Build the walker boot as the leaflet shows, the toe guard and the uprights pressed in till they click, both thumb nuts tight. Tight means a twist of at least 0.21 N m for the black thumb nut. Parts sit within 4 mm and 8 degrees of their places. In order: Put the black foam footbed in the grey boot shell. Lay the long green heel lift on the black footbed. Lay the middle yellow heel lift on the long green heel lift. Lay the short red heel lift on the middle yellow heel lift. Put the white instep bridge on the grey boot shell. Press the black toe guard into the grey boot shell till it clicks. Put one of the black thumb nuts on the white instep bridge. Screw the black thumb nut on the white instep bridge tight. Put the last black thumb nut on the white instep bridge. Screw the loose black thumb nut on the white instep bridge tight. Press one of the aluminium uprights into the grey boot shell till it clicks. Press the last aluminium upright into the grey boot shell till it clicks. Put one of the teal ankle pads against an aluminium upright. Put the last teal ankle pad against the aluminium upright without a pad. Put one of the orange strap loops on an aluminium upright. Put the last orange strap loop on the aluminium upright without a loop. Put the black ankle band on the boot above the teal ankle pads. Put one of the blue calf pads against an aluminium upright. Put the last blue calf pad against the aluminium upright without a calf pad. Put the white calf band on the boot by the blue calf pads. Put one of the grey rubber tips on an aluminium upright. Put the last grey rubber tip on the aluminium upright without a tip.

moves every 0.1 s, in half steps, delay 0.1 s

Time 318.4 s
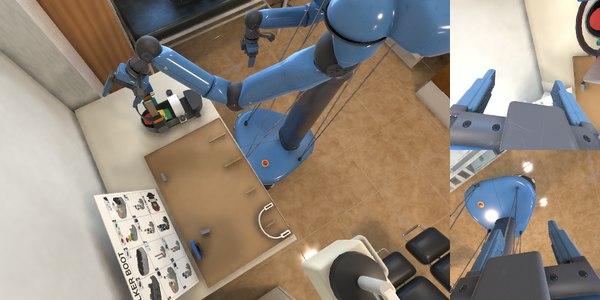C570 R529758459500600500483500599072e608696472 L407695365438574474577564501092e510695367

L498496428546448515500
L500494428546448513500
L502494427546448515500
L504494427546448515500
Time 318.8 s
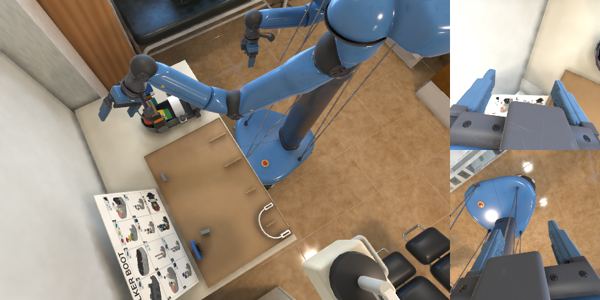C570 R529758459500600500483500599072e608696472 L407694351439576477562564546092e508695359

L508494429546448515500
L508492429546446515500
L510492428546446515500
L512490428546448515500
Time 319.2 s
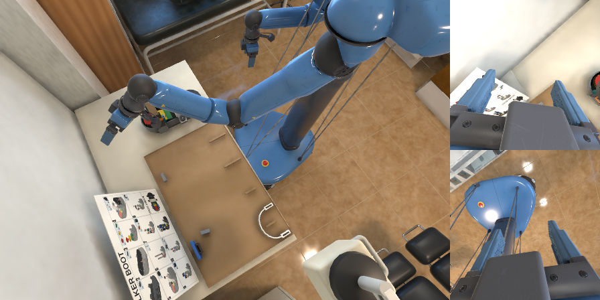C570 R529758459500600500483500599072e608696472 L408693333439577479522541588092e509695351

L510494447536460512500
L505496475517482506500
hold
hold
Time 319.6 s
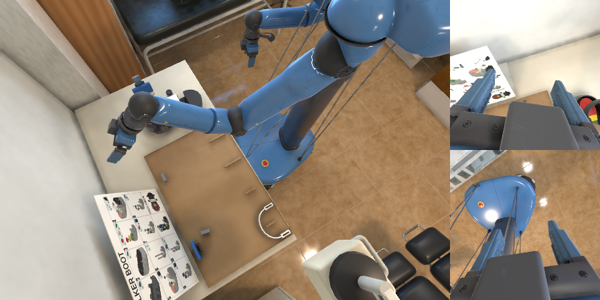C570 R529758459500600500483500599072e608696472 L410692321438576482493518598092e509695345

hold
hold
L505506469521476506500
L511514436539454512500
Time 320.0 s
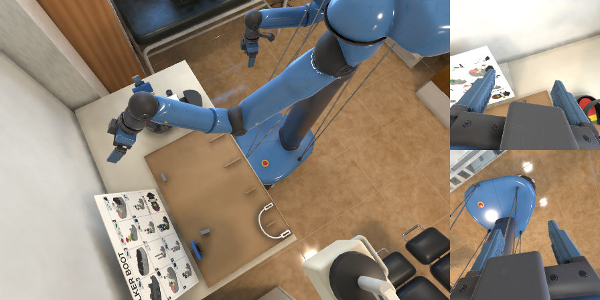C570 R529758459500600500483500599072e608696472 L410691322438576481493518598092e509695345

L514528426546448515500
L516540428548446517500
L517548430546446515500
L519552432546448515500
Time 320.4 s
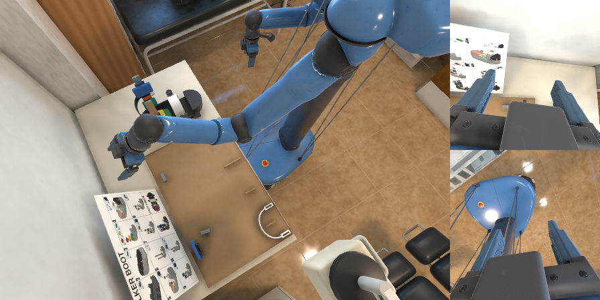C570 R529758459500600500483500599072e608696472 L413697307437575483456483588092e514697338

L521552435546448517500
L525552435546448517500
L529552435546448517500
L531550436546448517500
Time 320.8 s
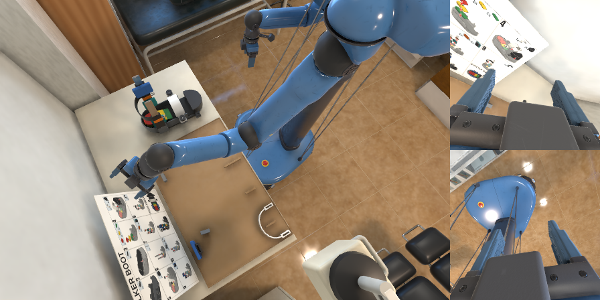C570 R529758459500600500483500599072e608696472 L418709292434573484431450553092e521701333

L534548440546448517500
L536548442546448517500
L538548442546448519500
L540546443546448519500
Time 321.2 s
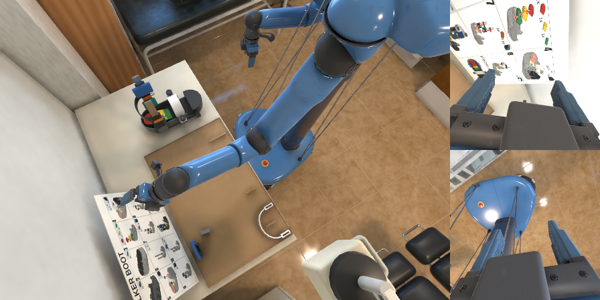C570 R529758459500600500483500599072e608696472 L425720278431571483428430501092e529704330

L544544445546450519500
L546544445546450519500
L549544447546448519500
L551544450545448521500
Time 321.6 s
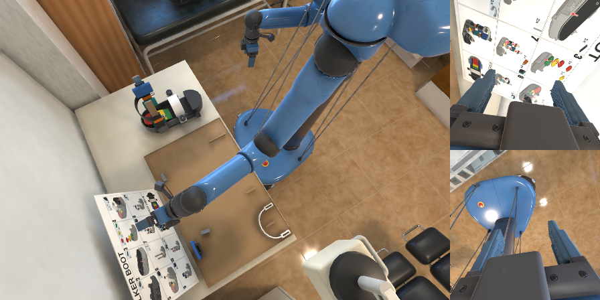C570 R529758459500600500483500599072e608696472 L435731266428567480449430450092e536707329

L553542452545448521500
L555540452545448521500
L557542454545448523500
L558542458543450526500
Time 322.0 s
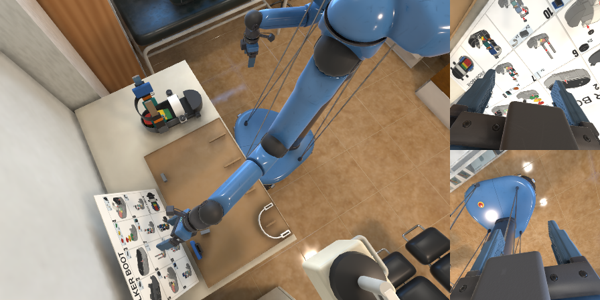C570 R529758459500600500483500599072e608696472 L446740255427563474487449415092e543710329

L560542459543450526500
L560540461541450524500
L557544468537456522500
L548544475530464519500
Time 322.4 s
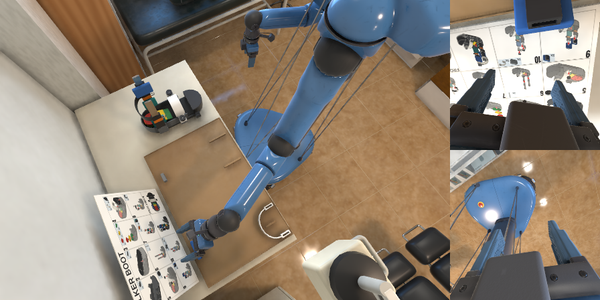C570 R529758459500600500483500599072e608696472 L460750245427559465530482406092e550712330

L530540483517476512500
L513528491507490505500
L504516498502496500500
hold
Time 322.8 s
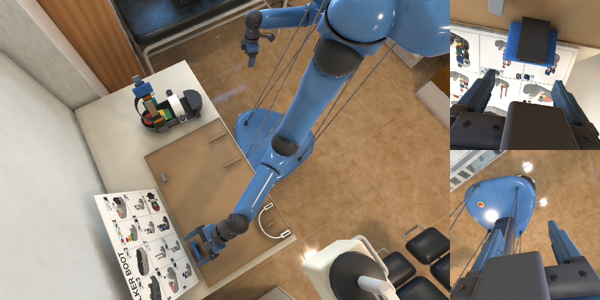C570 R529758459500600500483500599072e608696472 L467758241428557461548500412092e552712331

L500500502500500500500
hold
L500498500
hold
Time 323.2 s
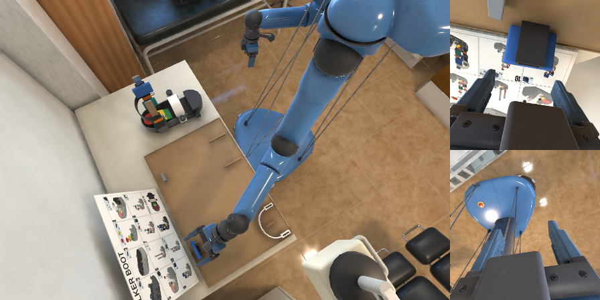C570 R529758459500600500483500599072e608696472 L467759241428557460548500412092e552712331

hold
L500522500
L500544500
L500550500
L500546500500498500500
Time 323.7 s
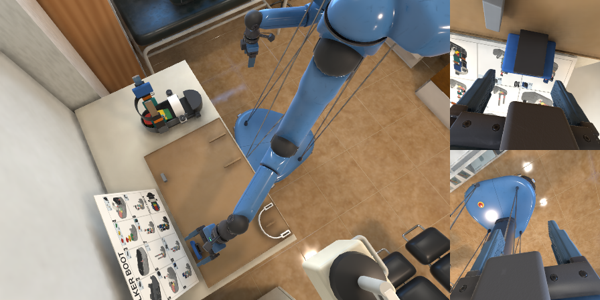C570 R529758459500600500483500599072e608696472 L467764241428557460548500412092e551712330

L502532500
L500514500
L500504500
hold
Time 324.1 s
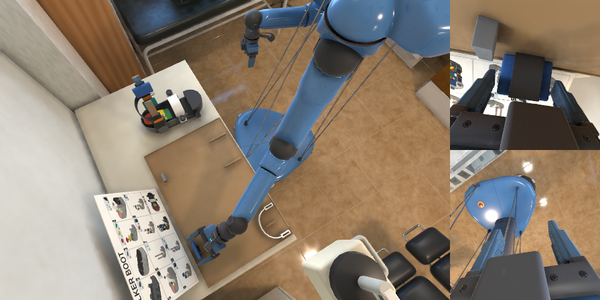C570 R529758459500600500483500599072e608696472 L467771241429557460549500413092e550711328

hold
L500498500500500500460
L500500500500500500460
L500500500500500500460
L500498500500500500460
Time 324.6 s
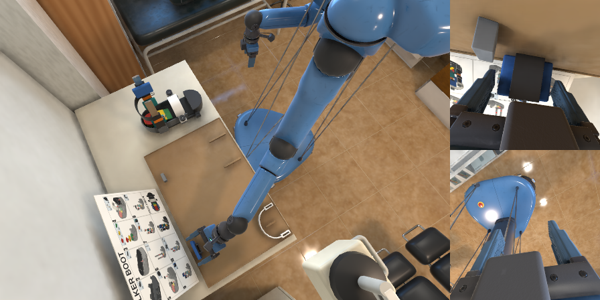C570 R529758459500600500483500599072e608696472 L467771241429557460549500413088e550711328

L500498500500500500490
L500500500500500500490
L500498500500500500490
L500486500
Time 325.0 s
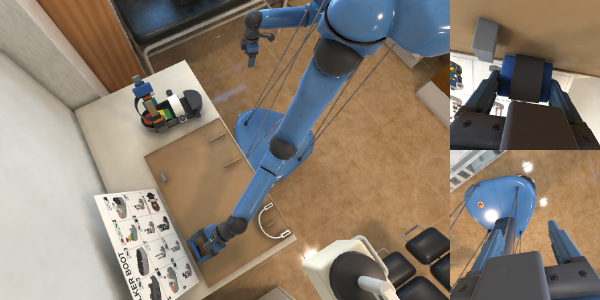C570 R529758459500600500483500599072e608696472 L467771241429557460549500413078e550711328

L500472500
L500458500
L502450502
L502458502
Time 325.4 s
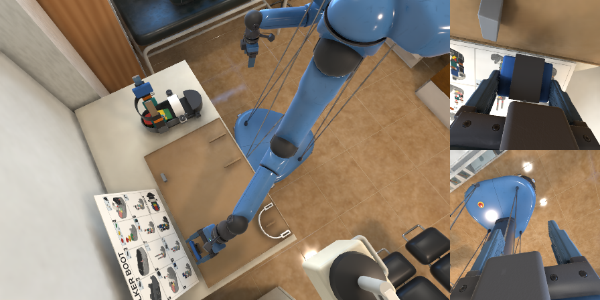C570 R529758459500600500483500599072e608696472 L467764241429557460549500413078e551712330

L500470500
L498484500
hold
hold
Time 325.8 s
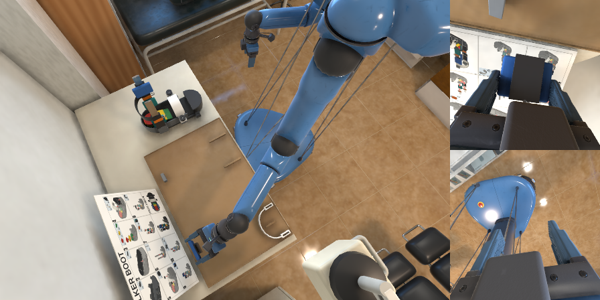C570 R529758459500600500483500599072e608696472 L467758241429557460549500413078e552712331

hold
L476486517500510500500
L450472538502518502500
L432462556504524502500
L421456569504530502500
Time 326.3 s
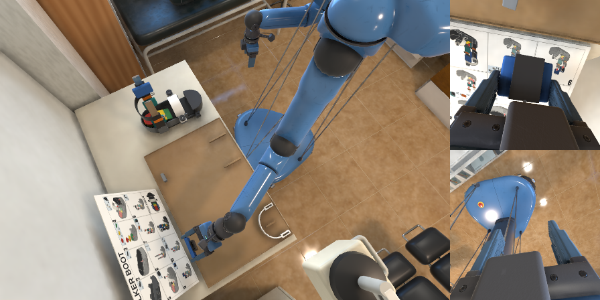C570 R529758459500600500483500599072e608696472 L462755245426557465543501410078e551712331

L416450577504534502500
L419448585506536501500
L423446593504536502500
L428446596504536504500
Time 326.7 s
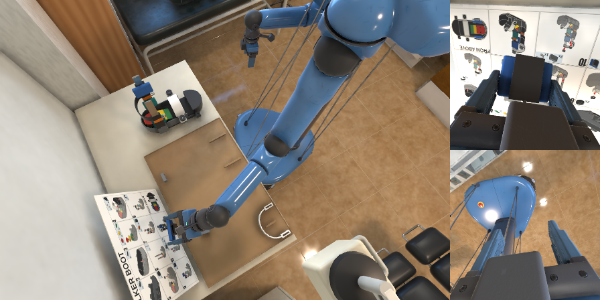C570 R529758459500600500483500599072e608696472 L444745262419558486520504402078e544710330

L436446599504538502500
L441444603502538502500
L447444606502538502500
L455442609502538502500
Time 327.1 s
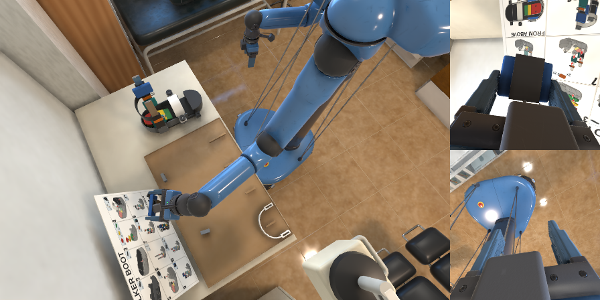C570 R529758459500600500483500599072e608696472 L429733284418557510492506401078e537708330

L464444612502540502500
L468444614500540502500
L476442615500540502500
L484444616500542500500
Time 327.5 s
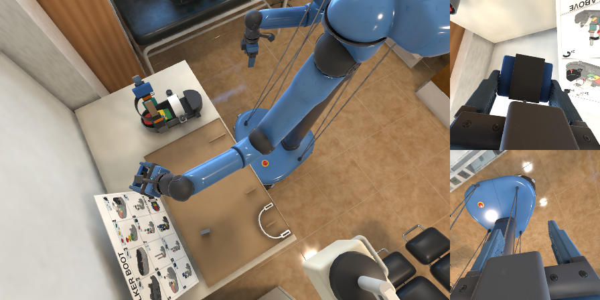C570 R529758459500600500483500599072e608696472 L420721309424556534463507407078e530705331

L492444617498542500500
L498444617498542502500
L507444618498544502500
L513444617496544502500
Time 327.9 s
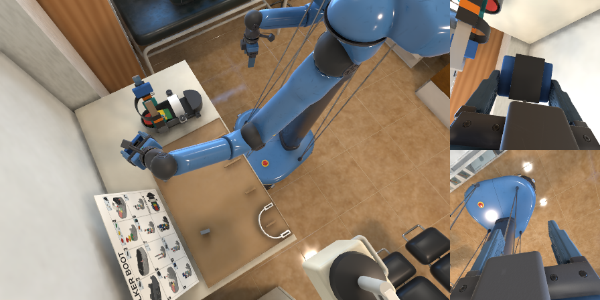C570 R529758459500600500483500599072e608696472 L418708335438556555436505423078e522702335

L516450613496540502500
L513458607496536502500
L505472600498530500500
L495486587498520500500
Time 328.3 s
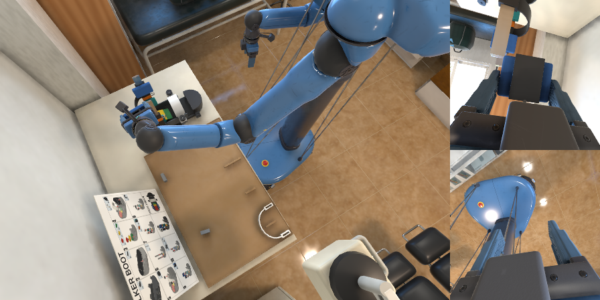C570 R529758459500600500483500599072e608696472 L421698360456557570416501446078e515699340

L488498562500510500500
L488504536
L492502515500500502500
hold
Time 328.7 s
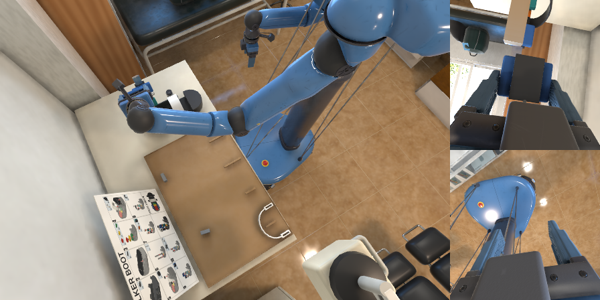C570 R529758459500600500483500599072e608696472 L419697375464558573411501455078e511696345

hold
hold
L515504508
L530510515
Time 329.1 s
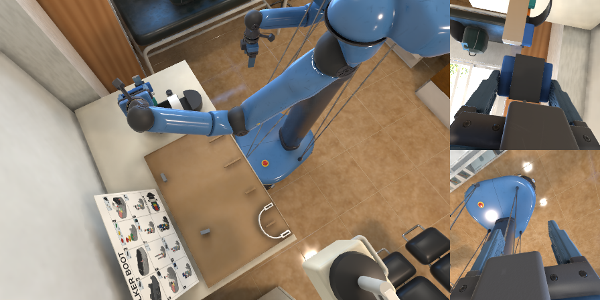C570 R529758459500600500483500599072e608696472 L418697375463557573411501455078e511697346

L532510517
L528508513
L517504506
hold
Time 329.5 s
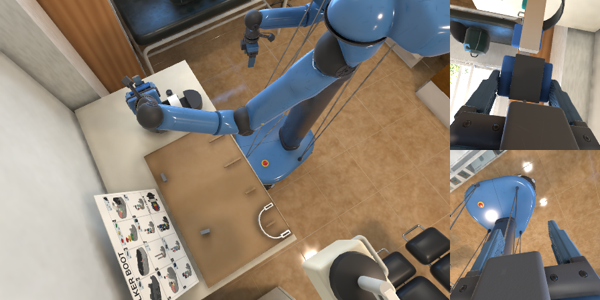C570 R529758459500600500483500599072e608696472 L424699378463557573411500454078e517701347

hold
hold
L500500500
L500504500
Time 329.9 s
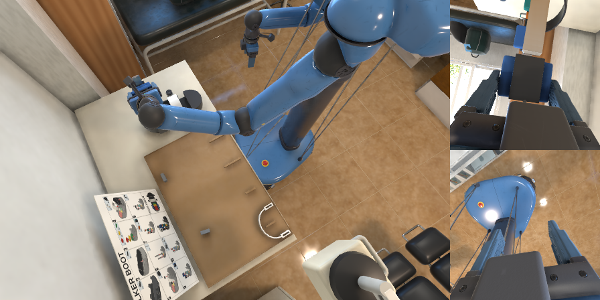C570 R529758459500600500483500599072e608696472 L425699378463557573411501455078e517701348

L500506500
L500508500
L500508500
L500508500
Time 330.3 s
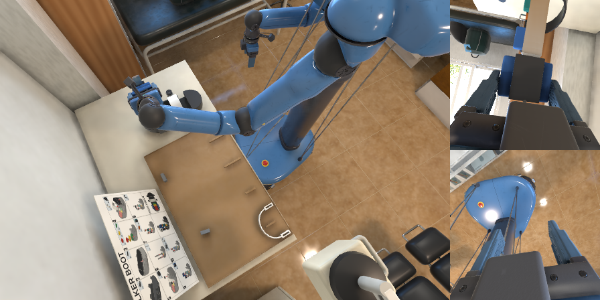C570 R529758459500600500483500599072e608696472 L425700378463557573411501455078e517701348

L500508500
L500508500
L500506500
L500504500
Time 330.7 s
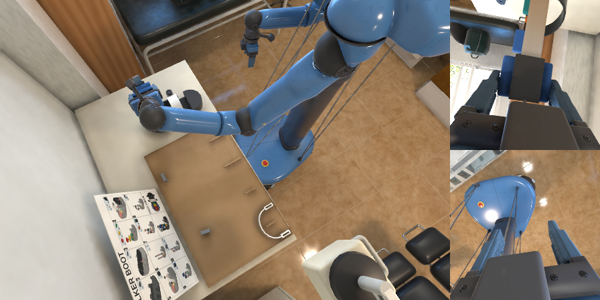C570 R529758459500600500483500599072e608696472 L425702378463557573411501455078e518702348

hold
hold
hold
L502514500
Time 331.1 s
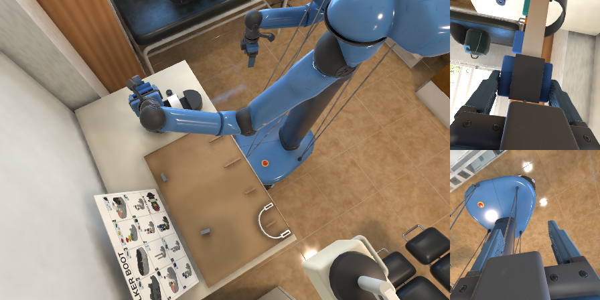C570 R529758459500600500483500599072e608696472 L425703378463557573411501455078e518702348

L502530500
L500544500
L500552500
L502556500
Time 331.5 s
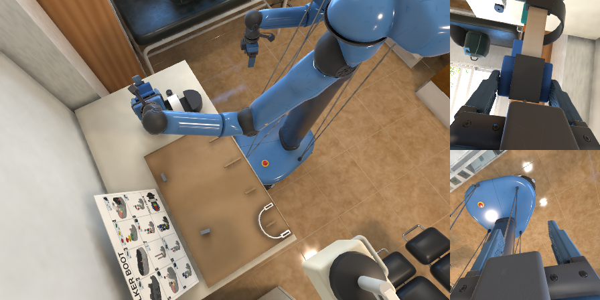C570 R529758459500600500483500599072e608696472 L425710378463557573411501455078e520703348

L500556500
L500552500
L502544500
L502534500
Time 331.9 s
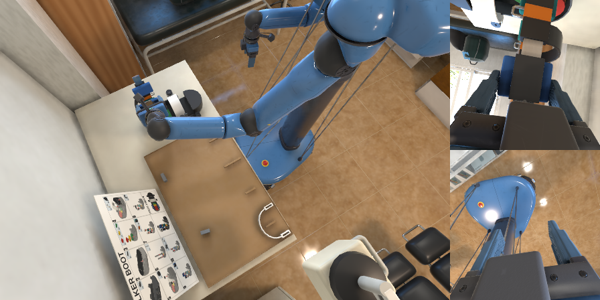C570 R529758459500600500483500599072e608696472 L425722378463557573411501455078e523705349

L500524500
L500514500
L502506500
hold
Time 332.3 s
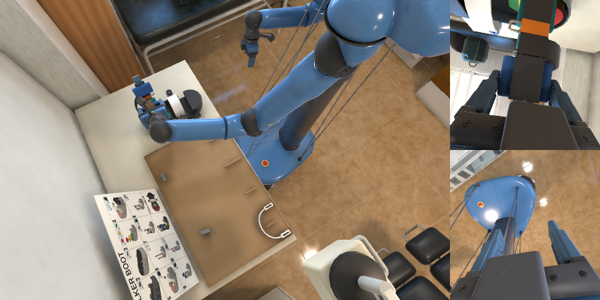C570 R529758459500600500483500599072e608696472 L425727378463557573411501455078e524706349

hold
L500500500500500500514
L500500500500500500510
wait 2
L502498496
